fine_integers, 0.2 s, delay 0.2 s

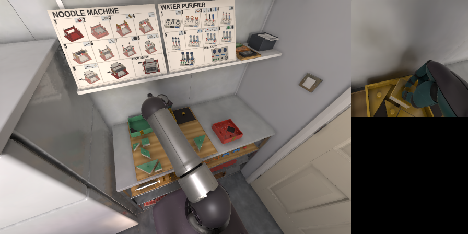R 781 -51 938, 14 16 -98, 73 -69 -1, 0, tips 16 36 125, 16 59 126, 7 44 68, -10 41 61, -21 40 55. Base. Camera 19 128 1697, 63 -23 -74, -34 -94 0
78089,-5051,93840,-27885,-11987,-2934,41,1621,3603,12461,1605,5911,12583,670,4377,6820,-989,4142,6073,-2114,4029,5490,0,0,0

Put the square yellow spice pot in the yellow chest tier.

78845,-4465,93521,-28160,-11641,-2973,32,1693,4104,12332,1668,5435,12452,665,4367,6842,-1002,4166,6058,-2073,4024,5476,-17,23,2
